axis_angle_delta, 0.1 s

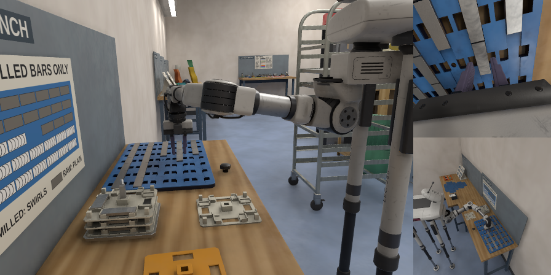R 767 -161 45, 0 0 -100, -96 -27 0, 32. Base. Camera 462 926 377, 17 -95 -24, -99 -17 -3

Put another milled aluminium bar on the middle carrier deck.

position: 0.0 0.0 -1.5
base: 0.0 0.0 0.0
